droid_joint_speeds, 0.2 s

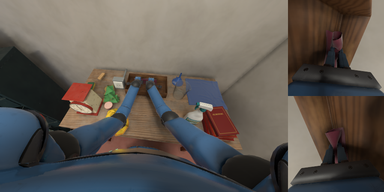R joints -24 37 46 -35 -36 -45, 771 14 30, 82 -1 -57, -57 1 -82, 15. L joints -9 27 63 -12 -37 -75, 771 134 29, 82 0 -58, 58 -1 82, 14. Torso joints 696. Base. Camera 101 8 750, 55 7 -83, 12 -99 0

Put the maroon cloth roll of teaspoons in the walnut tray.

[0.00, 0.00, 0.00, 0.00, 0.00, 0.00, 0.87, 0.00, 0.00, 0.00, 0.00, 0.00, 0.00, 0.89, 0.000, 0.000, 0.000, 0.00]
